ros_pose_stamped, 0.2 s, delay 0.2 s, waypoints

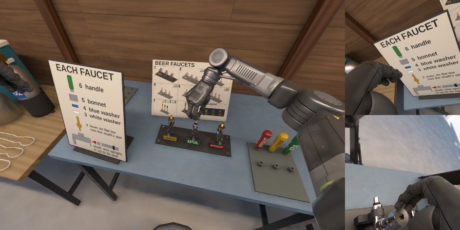R 482 -186 181, 0 0 -100, -54 84 0, 21, tips 15 30 124, 24 65 125, 6 67 125, -10 43 56, -22 42 51. L 342 270 423, 0 0 -100, -100 0 0, 96, tips 15 12 123, 21 -106 124, 4 -106 125, -13 -107 122, -28 -104 102. Base. Head -9 45. Camera 72 -13 619, 69 -11 -71, -16 -99 0
right_pose: {position: {x: 0.4815, y: -0.1855, z: 0.1806}, orientation: {x: -0.279, y: 0.960, z: -0.001, w: 0.001}}
right_gripper: {position: 0.0209}
right_thumb: {thumb_x: 0.0147, thumb_y: 0.0302, thumb_z: 0.1239}
right_index: {index_x: 0.0238, index_y: 0.0655, index_z: 0.1252}
right_middle: {middle_x: 0.0056, middle_y: 0.0666, middle_z: 0.1251}
right_ring: {ring_x: -0.0103, ring_y: 0.0427, ring_z: 0.0557}
right_little: {little_x: -0.0219, little_y: 0.0416, little_z: 0.0511}
left_pose: {position: {x: 0.3419, y: 0.2701, z: 0.4230}, orientation: {x: 0.707, y: -0.707, z: 0.001, w: 0.002}}
left_gripper: {position: 0.0960}
left_thumb: {thumb_x: 0.0151, thumb_y: 0.0120, thumb_z: 0.1231}
left_index: {index_x: 0.0211, index_y: -0.1057, index_z: 0.1242}
left_middle: {middle_x: 0.0040, middle_y: -0.1062, middle_z: 0.1253}
left_ring: {ring_x: -0.0125, ring_y: -0.1069, ring_z: 0.1215}
left_little: {little_x: -0.0281, little_y: -0.1044, little_z: 0.1022}
base: {forward: 0.0000, left: 0.0000, turn_left: 0.000}
head: {pan: -0.163, tilt: 0.794}

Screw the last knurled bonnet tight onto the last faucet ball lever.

right_pose: {position: {x: 0.4809, y: -0.1866, z: 0.1775}, orientation: {x: -0.279, y: 0.960, z: 0.013, w: -0.008}}
right_gripper: {position: 0.0065}
right_thumb: {thumb_x: 0.0153, thumb_y: 0.0442, thumb_z: 0.1199}
right_index: {index_x: 0.0228, index_y: 0.0584, index_z: 0.1233}
right_middle: {middle_x: 0.0062, middle_y: 0.0595, middle_z: 0.1222}
right_ring: {ring_x: -0.0106, ring_y: 0.0422, ring_z: 0.0563}
right_little: {little_x: -0.0212, little_y: 0.0407, little_z: 0.0518}
left_pose: {position: {x: 0.3423, y: 0.2708, z: 0.4228}, orientation: {x: 0.707, y: -0.707, z: 0.000, w: 0.001}}
base: {forward: -0.0001, left: -0.0001, turn_left: -0.001}
head: {pan: -0.174, tilt: 0.793}
